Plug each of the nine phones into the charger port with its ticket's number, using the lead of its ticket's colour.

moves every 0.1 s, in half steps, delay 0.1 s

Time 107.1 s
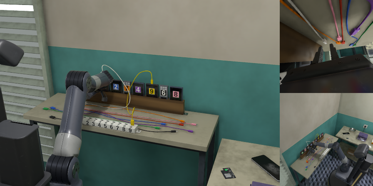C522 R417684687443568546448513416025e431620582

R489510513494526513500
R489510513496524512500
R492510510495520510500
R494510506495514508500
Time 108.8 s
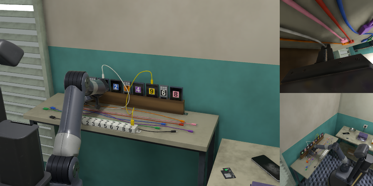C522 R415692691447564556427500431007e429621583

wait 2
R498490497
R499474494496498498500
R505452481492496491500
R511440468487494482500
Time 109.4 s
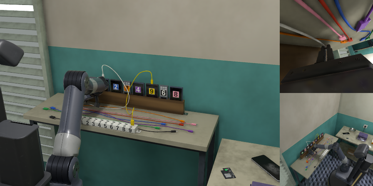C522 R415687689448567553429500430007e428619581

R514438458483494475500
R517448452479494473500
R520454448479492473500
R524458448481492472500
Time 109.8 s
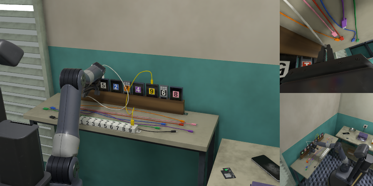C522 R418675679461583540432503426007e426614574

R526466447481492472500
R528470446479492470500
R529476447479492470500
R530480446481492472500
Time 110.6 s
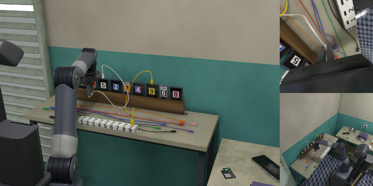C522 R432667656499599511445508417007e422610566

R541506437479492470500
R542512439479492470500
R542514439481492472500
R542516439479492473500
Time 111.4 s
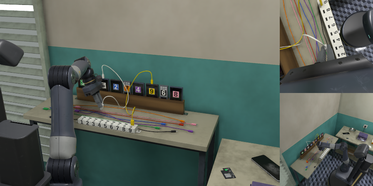C522 R449674630541590483457502410007e419606557

R529520452483494473500
R525522461487494475500
R519520474491494482500
R512516485493496488500
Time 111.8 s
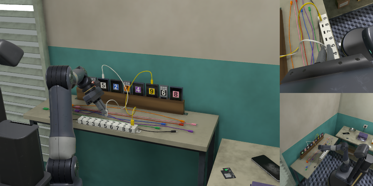C522 R455678622557579477462500408007e418605556

R507508493
hold
R502500499
hold
hold
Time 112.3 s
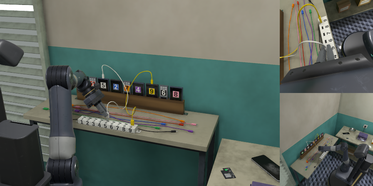C522 R455680621559577476462499407007e418606556

hold
R500504500
R498510501
R498512501502500499500
R500510500
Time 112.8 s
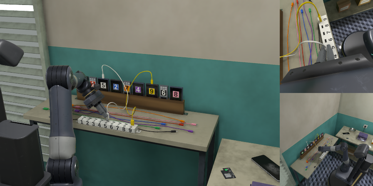C522 R455681621559577476462500407007e418606557

R501508497
R501508497
R500506500
R500508500
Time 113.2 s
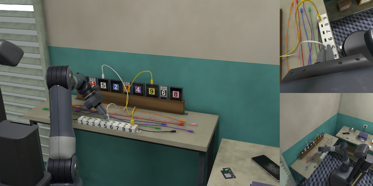C522 R455682621560576476462501407007e418606557

hold
hold
R502500499
R502494499
R503492498
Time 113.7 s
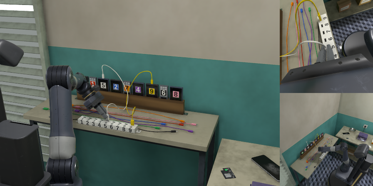C522 R455682621560577476462500407007e418606557

hold
R502500496
R502504496
R502508499
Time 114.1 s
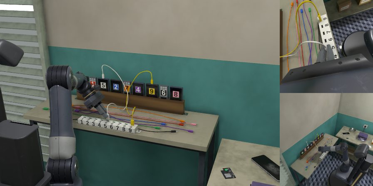C522 R456682621559577476462500407007e418606557

R500508500
R499506498
R501508497
hold
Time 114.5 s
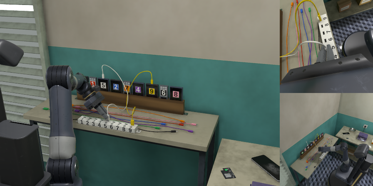C522 R456683621560576476462501407007e418606557

hold
R502518499499500505500
R502528499
R503536498497500507500
R503536498
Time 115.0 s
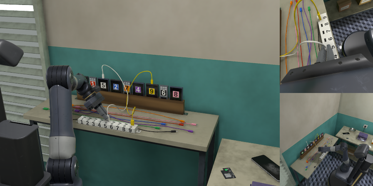C522 R455684621559577476462500407007e418606559

R502532496
R502530496500500507500
R502518496501500506500
R502506496500500504500
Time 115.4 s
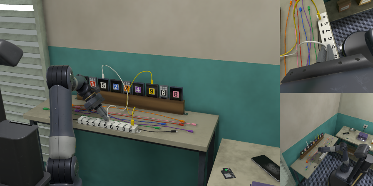C522 R455685621560576475462500407007e418606558

R501500497501500502500
R501496497
hold
hold
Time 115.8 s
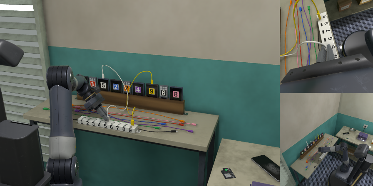C522 R455685621559577476463500407007e418606558

hold
R501496497500502500510
R501498497500502500508
hold
R502500499
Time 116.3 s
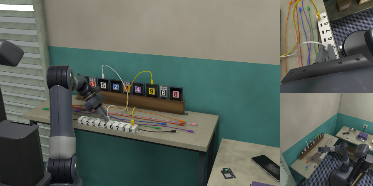C522 R456684621559577476462500408015e418606558

R500498500
R494488501
R484474505500498500531
R476452510498496501500
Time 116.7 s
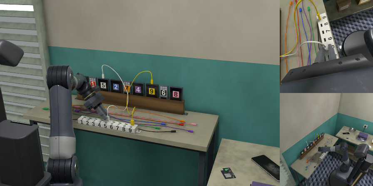C522 R455683621559577476462500408015e418606558

R472432512497492502500
R485422507491482508500
R502420499486474511500
R516430495483472510500
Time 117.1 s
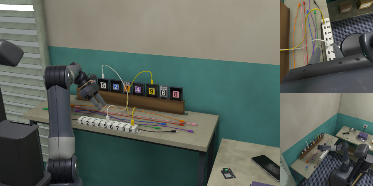C522 R451666623558578478474492404046e417605553

R520436495480472510500
R525444494480472510500
R526450493481472511500
R528456492481472511500
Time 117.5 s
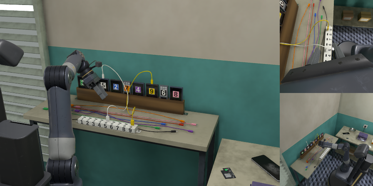C522 R455653622556580479497477403046e418604550

R528462492480472510500
R530466491480472510500
R531470493480472510500
R531474493480472510500
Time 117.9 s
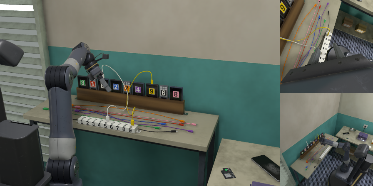C522 R462645621554581479519464409046e420604549

R533476492478472511500
R534482491480472510500
R534486491482472509500
R534488491480472510500
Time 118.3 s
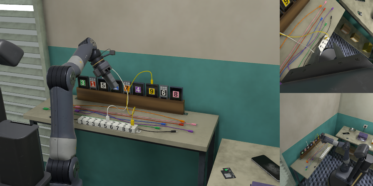C522 R469641619552582478541453422046e422604550

R537490491480472510500
R537494491480472510500
R536496490480472510500
R539498490480472510500
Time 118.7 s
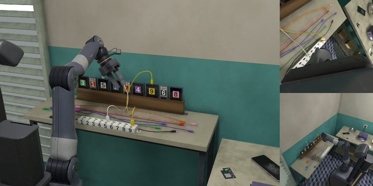C522 R476640617551583477558447438046e423604551

R537500491481472507500
R537504491479472508500
R539506490480474510500
R541506491480472510500
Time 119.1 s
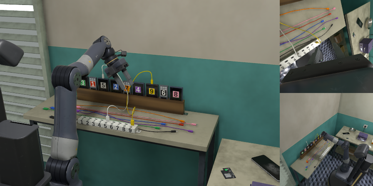C522 R485640615550583474575444464046e427605553

R540508489480472510500
R540512489479474508500
R541514491479474508500
R543514490480472510500
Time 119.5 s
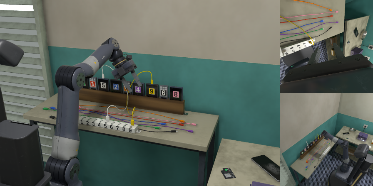C522 R494643614550582472583446489046e430606555

R545516489480472510500
R545518489479474508500
R546520491479474508500
R546522491479474508500
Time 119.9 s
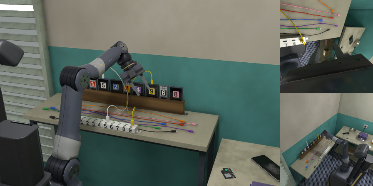C522 R503646612550581469587452512046e433607556

R548524490476472507500
R549524489476474507500
R552528489479474508500
R554530488478474506500
